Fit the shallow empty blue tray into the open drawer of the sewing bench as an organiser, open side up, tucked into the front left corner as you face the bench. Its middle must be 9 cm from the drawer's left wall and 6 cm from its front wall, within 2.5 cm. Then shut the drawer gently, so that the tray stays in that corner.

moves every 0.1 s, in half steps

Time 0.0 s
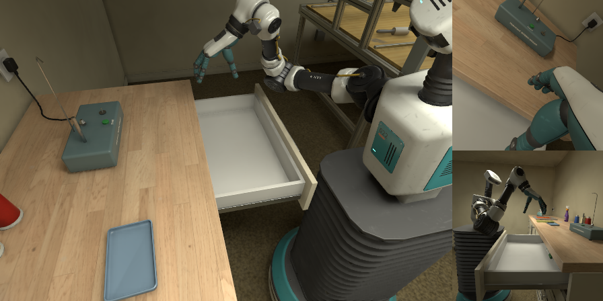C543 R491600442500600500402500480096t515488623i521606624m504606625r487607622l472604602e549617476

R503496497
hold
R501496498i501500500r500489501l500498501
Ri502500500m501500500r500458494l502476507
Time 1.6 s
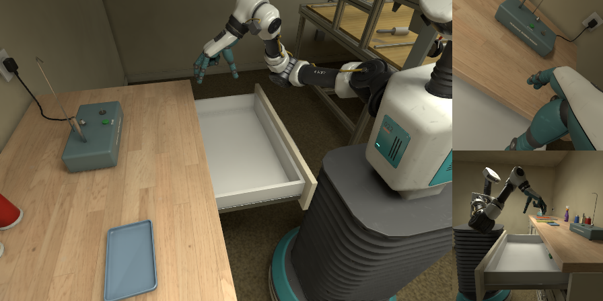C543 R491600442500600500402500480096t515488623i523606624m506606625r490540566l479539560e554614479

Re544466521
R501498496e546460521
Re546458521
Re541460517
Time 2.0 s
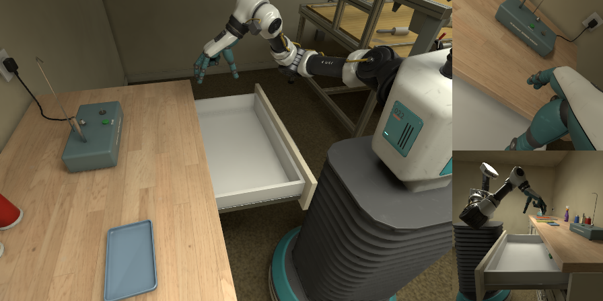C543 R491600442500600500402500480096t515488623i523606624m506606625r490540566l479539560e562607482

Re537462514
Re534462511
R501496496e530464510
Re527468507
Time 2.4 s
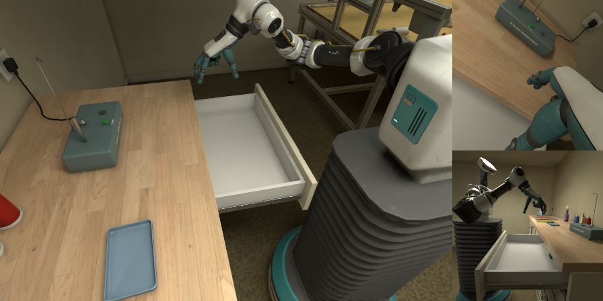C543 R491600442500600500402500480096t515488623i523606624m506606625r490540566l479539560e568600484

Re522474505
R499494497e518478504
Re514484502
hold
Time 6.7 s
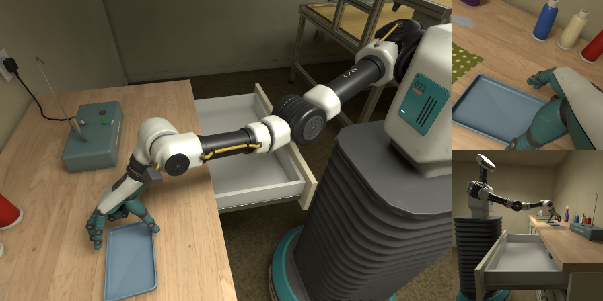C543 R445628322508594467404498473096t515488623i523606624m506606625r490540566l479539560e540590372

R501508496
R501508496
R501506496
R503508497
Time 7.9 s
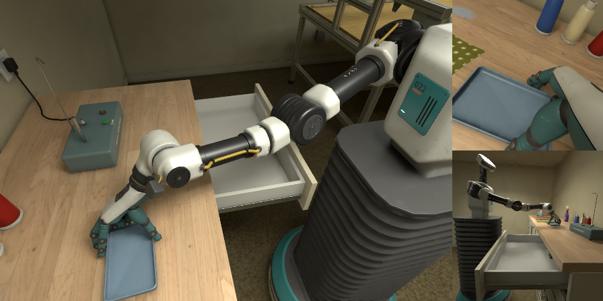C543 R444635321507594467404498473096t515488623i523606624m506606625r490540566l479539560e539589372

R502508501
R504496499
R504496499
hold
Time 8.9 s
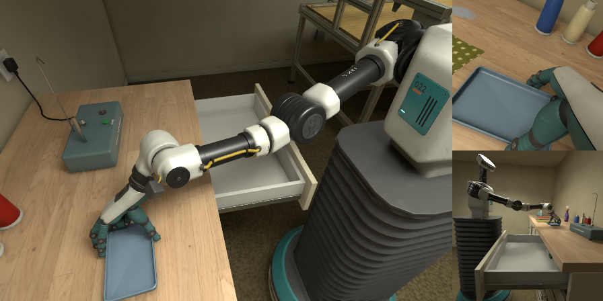C543 R444635321507594467404498473096t515489623i523602625m507604625r490540566l479539560e539589372

Rt500505501i501496501m500495500
Rt500503501i500499501m500494500
hold
Rt500509502i500494501m499497501l500500499
Rt500517503i500491501m499495501r500500497l500500498
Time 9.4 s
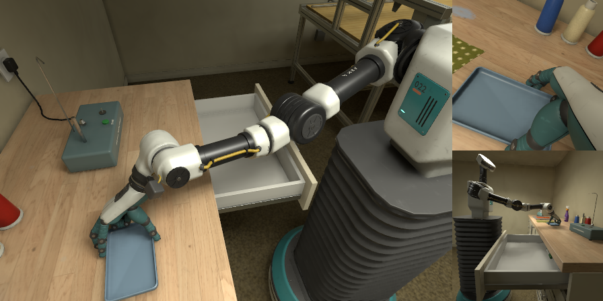C543 R444635321507594467404498473096t515489623i524601625m507602625r490540566l479539560e539589372

Rt501524504i500488502m499491501l501500497
Ri499488502r500500497
Rm500490501r500500497l501501497
Rt501521503i499487502r500500497
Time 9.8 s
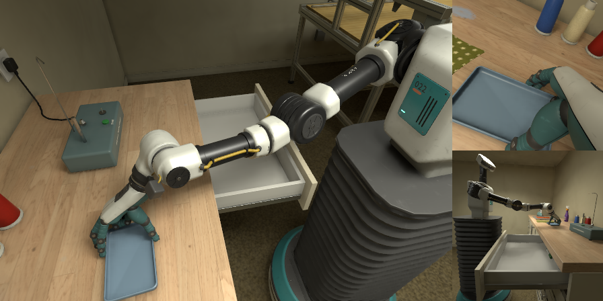C543 R444635321507594467404498473095t515491624i524602625m506602625r490540563l479539556e539589372

Rr500500497l500500498
Rr500500497l500500498
R504494499
R504484499498500499500t500521503r500501497l500501498
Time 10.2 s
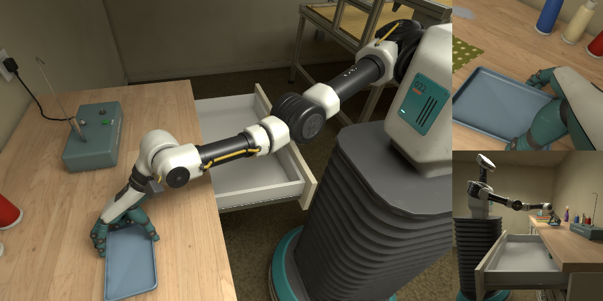C543 R444634321508594467404498473095t515491624i524601625m507602625r490540559l479540554e539589372

R506470506498498499500
R508454532496488499500
R514448561494478498500r499501499l500501499
R522452587496474499500
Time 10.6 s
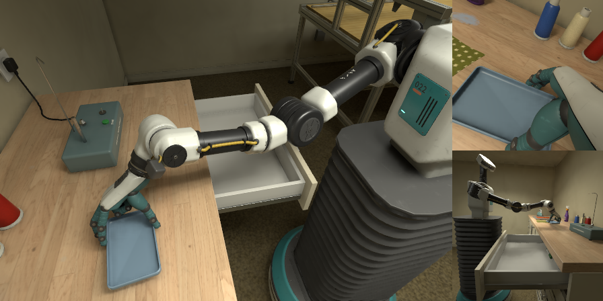C543 R446627327511593465406499466095t515491624i524601625m507602625r490541557l479541552e539594376

R532460603501472498500
R543466613503474499500r500502499l500501499
R553468620500476500500
R561474621500480500500
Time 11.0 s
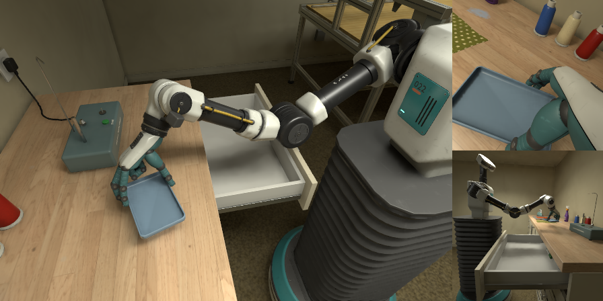C543 R453621349517593468413499450095t515491624i524601625m507602625r490542556l478542551e539606388

R568478621498484499500
R573482617498490499500
R576486615498494499500
R581488613499498502500
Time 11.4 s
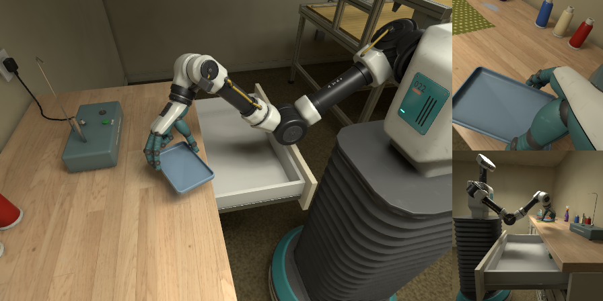C543 R467618374518593468417497444095t515491624i524601625m507602625r490543556l478542551e543619406

R586492610499500502500
R597502601500504500500
R604512593503506499500
R607530577503510497500
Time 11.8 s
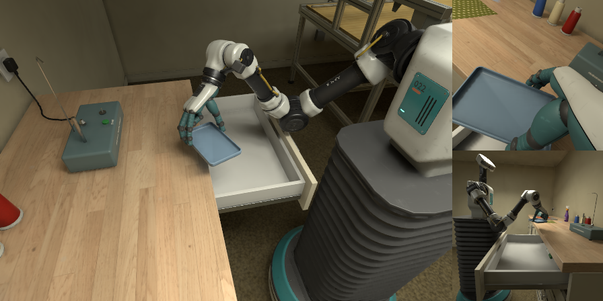C543 R486618395516594468416496446095t515491624i524601625m507602625r490543556l478542551e556629434

R609550567506516496500
R601568550504522495500
R594584539504524493500
R589592529504524495500
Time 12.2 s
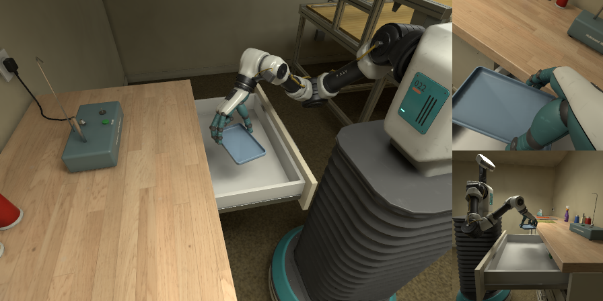C543 R506632407514594470409500458095t514491624i524601625m507602625r490543556l478542551e582627465

R587600522502526494500
R590600515499526497500
R591596511497526501500
R577586504497520503500
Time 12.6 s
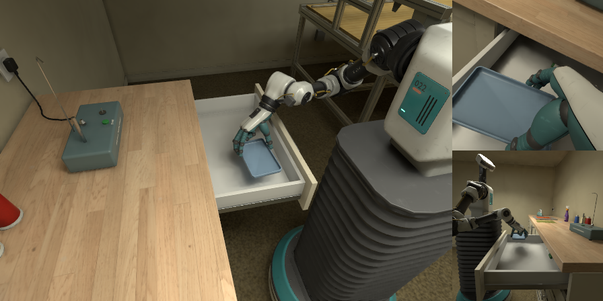C543 R524652411509594467403501475095t514491624i524601625m507602625r490543556l478542551e611624474

R551578500499512504500
R522560497
R506542496
R499522497500500500500t502520503
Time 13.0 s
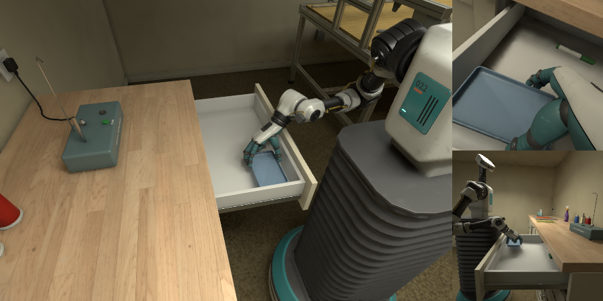C543 R531665411506594466402499481095t514491624i524601625m507602625r490543556l478542551e626630463

R499510497
hold
hold
hold
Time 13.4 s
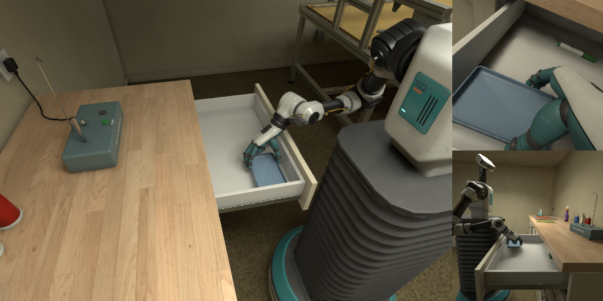C543 R531667411505594466402499481095t516491624i524601625m507601625r490543556l478542551e627631462

hold
R499496497t500521503
R497494497
hold
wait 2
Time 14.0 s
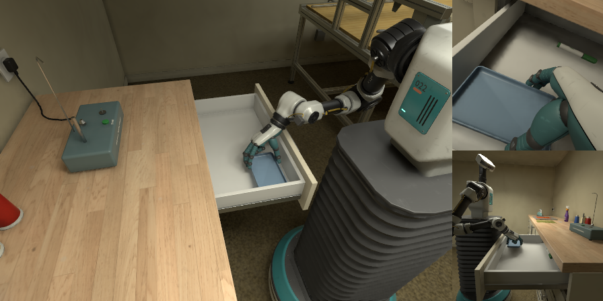C543 R530666411505594466402499481095t515491624i524601625m507601625r490543556l478542551e626631462

R501500496
R501502496
R504506495
R506508496
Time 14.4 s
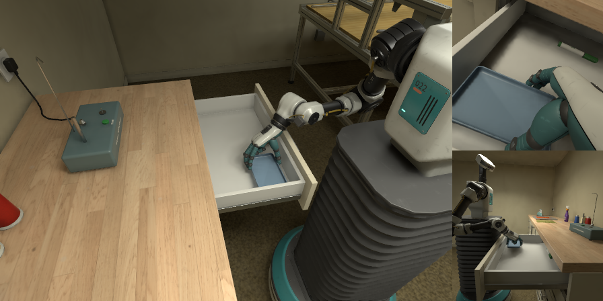C543 R531667411505594466402499481095t515491624i524601625m507601625r490543556l478542551e627632460

R506510496502502501500
R506508496
R504508495
R504508495t499521503
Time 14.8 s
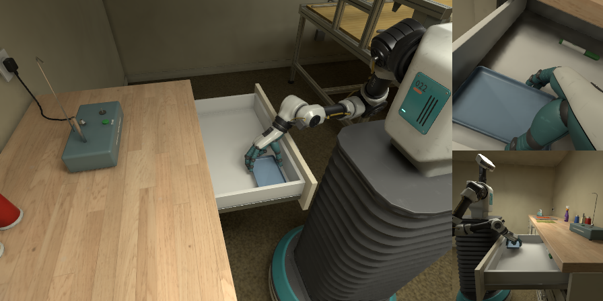C543 R532669410505594466402498482095t515491624i524601625m507601625r490543556l478542551e629634457

R504510495
R503510497
R503510497
R501508498
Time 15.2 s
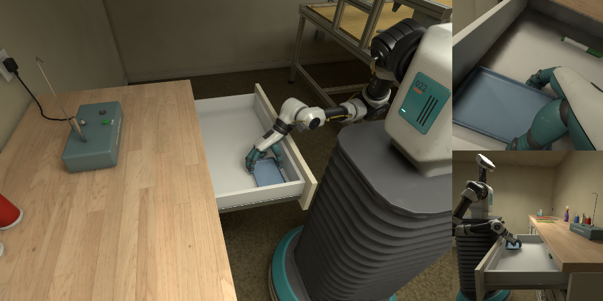C543 R533672410505594466402499482095t514491624i524601625m507602625r490543556l478542551e631634454

R501510498
R499510497
R501498498
hold
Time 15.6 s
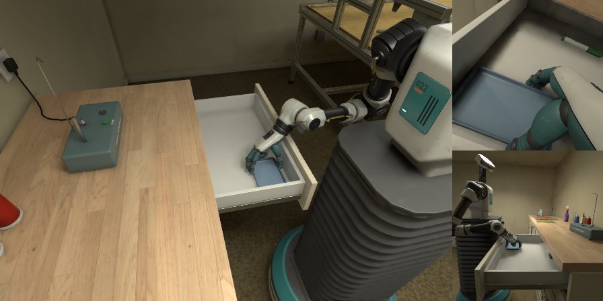C543 R533672410504594466402498482095t514491624i524601625m507601625r490543556l478542551e631634454

R499498497
hold
Rt502521503
hold
Rt501514503i499491502m500494501
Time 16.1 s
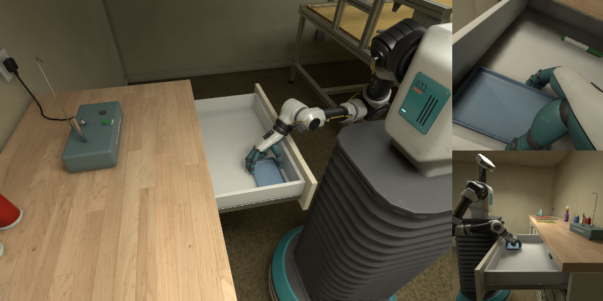C543 R533672410505594466402498482095t515491624i524601625m507601625r490543556l478542551e631634454

Rt500504501i500497501m500498500
R499496497501500496500t499499500i500501500m500501500
R497494497501500492500t499497499i500504500m500504500
R497490497502500486500t500497499i500502500m500504500
R495486496504500480500i500503499
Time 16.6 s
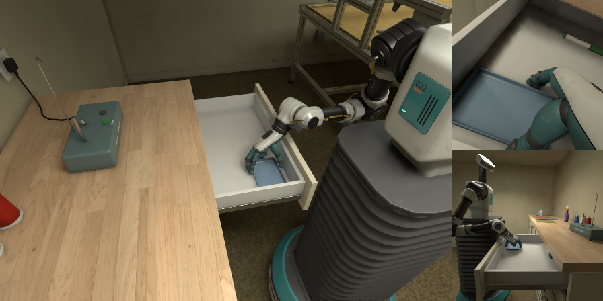C543 R533671410509594467402503482096t514487623i524604625m507605625r490543556l478542551e628635454

R495486496504500480500i500503499r500500501l500500501
R497490497504498489500r500500503l501498502
Rt501501500i500501500r500499503l500499503
R501498498501500498500r500497504l501498505
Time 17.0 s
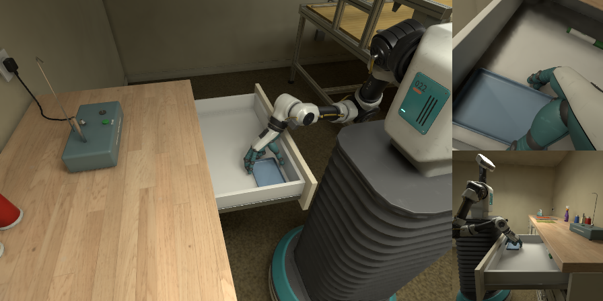C543 R532670410518593469403513481096t514486622i524607624m507606625r490542558l478541553e623637453

Rr500498505l500499503
Ri500499500r500500504
Rr500500504l500500502
Rt500512502i500492501m499492500r500500504l501499504
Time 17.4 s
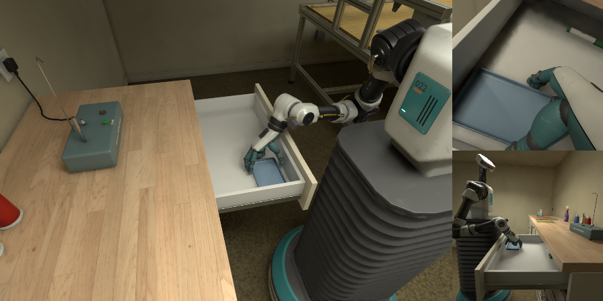C543 R533670410518593469403513482096t515487622i524606624m507606625r490541563l478540556e623637453

R501496498i500491501m499488500
R503496499i500492501r500500501
R505496497i500495500m500495500
R505496497t500506500m500499500
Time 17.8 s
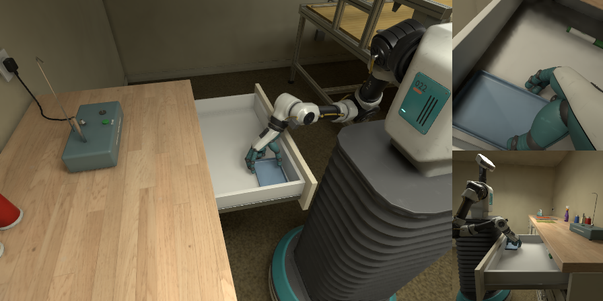C543 R533670410518593469403513482081t515499624i524596625m506594625r490540566l479539560e623637454

R504496499t500501500i500498500
R503494499
R499484497
R493470496499500504500
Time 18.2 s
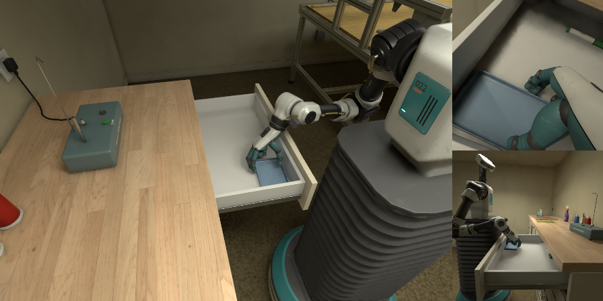C543 R534668410518593469403513482079t515500624i524594625m506594625r490540566l479539560e623636455

R485450495498500514500
R481442494496500520500
R483452494496500518500
R487468494498502514500
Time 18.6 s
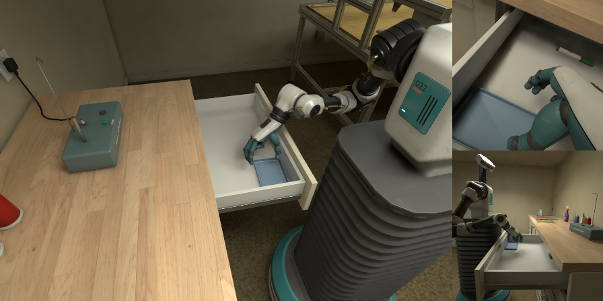C543 R530659409508594467402502481079t515500624i524594625m506594625r490540566l479539560e621632462

R493484496
hold
hold
hold
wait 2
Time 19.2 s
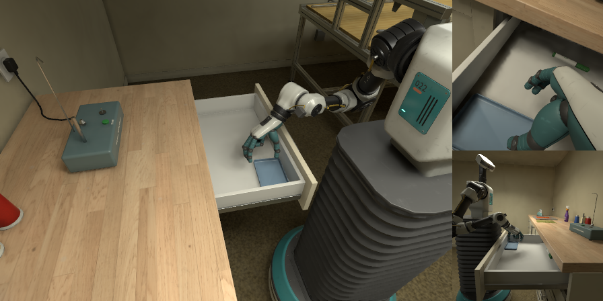C543 R529657409505594466402499482079t515500624i524594625m506594625r490540566l479539560e622632463

R501500496
hold
hold
R492498504498506506500
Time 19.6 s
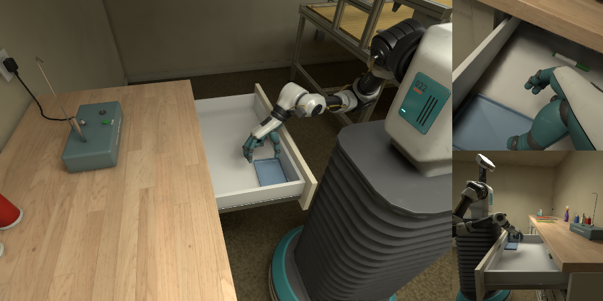C543 R529657409505594466402499483079t515500624i524594625m506594625r490540566l479539560e622632462

R485498514498516512500
R473496531501530523500
R466490546501540534500
R469478557507546542500
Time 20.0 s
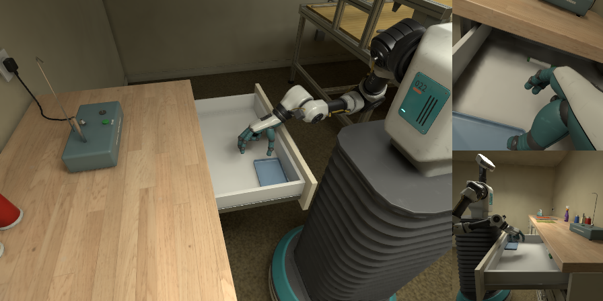C543 R522656417480593468402481504079t515500624i524594625m506594625r490540566l479539560e628631461

R480466561515544545500
R495456559526542544500
R510450558533538540500
R526444557539538534500
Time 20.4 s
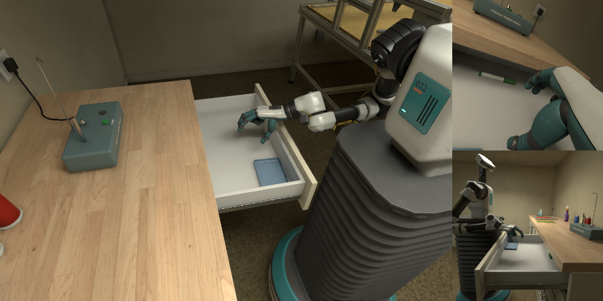C543 R521648429451587490414454523079t515500624i524594625m506594625r490540566l479539560e640631453

R539440561545540529500
R557440565544544525500
R572444570541546522500
R588460573532546517500
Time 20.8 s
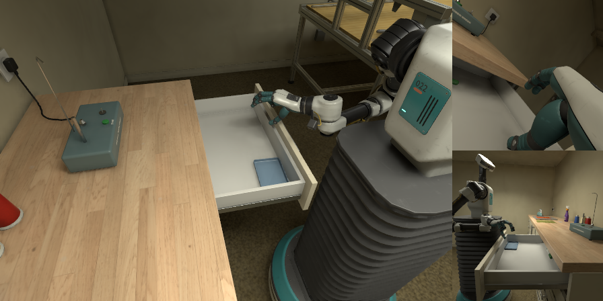C543 R533635446439572534434431529079t515500624i524594625m506594625r490540566l479539560e650624455

R597480576522546509500
R595512575511544504500
R587542575504538499500
R572572576501532496500
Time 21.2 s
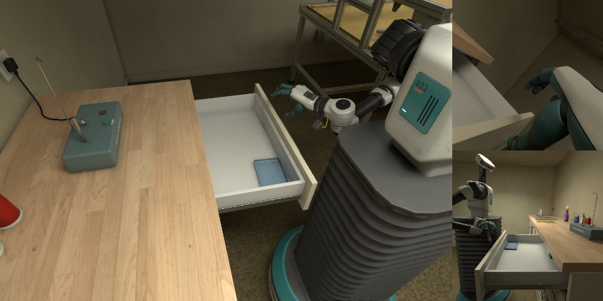C543 R552640463450568554445427541079t515500624i524594625m506594625r490540566l479539560e658610463

R555590575497524497500
R540602572494514498500
R524606569491504501500
R502592558489494503500
